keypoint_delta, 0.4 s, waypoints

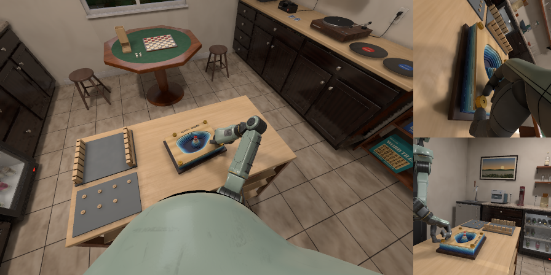R 81 732 501, -5 93 36, -100 -4 -5, 16, tips 22 32 128, 23 81 130, 8 53 89, -13 48 80. Base. Camera 796, 0 81 59, 100 0 0

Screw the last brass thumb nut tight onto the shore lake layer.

R502501502498500498489500492t500499500i500500500m500500500r500500500 B500500500
